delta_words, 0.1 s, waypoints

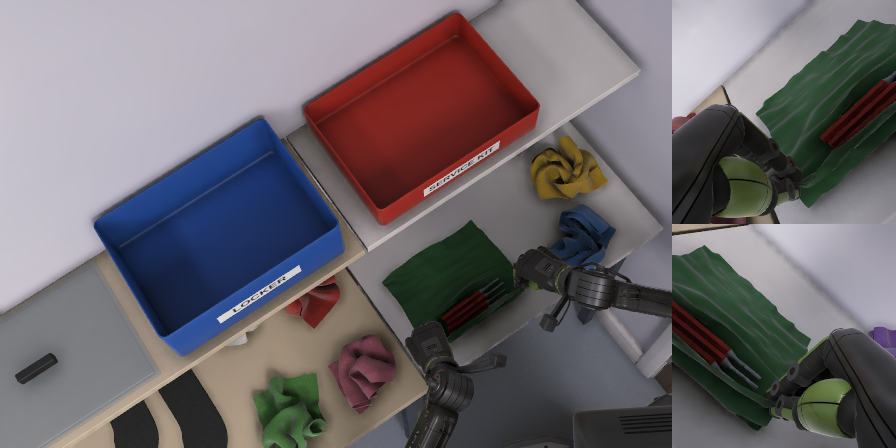R 203 1874 605, -14 99 6, -70 -14 70, 0, tips 14 47 124, 24 53 126, 3 49 125, -12 46 120, -28 49 109. L 21 1876 480, 1 99 14, 36 13 -92, 0, tips 13 -42 125, 21 -52 126, 4 -52 127, -13 -47 121, -27 -49 109. Base. Camera 1932, -9 92 37, 100 10 0

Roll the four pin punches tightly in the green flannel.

R up 1 near 1 tipaway 0 open 1t504528486i495480491m501494496r500499500l500501500 L right 1 down 1 near 1 tipaway 0t502488496i499509497m500507496l500500500 B501500500
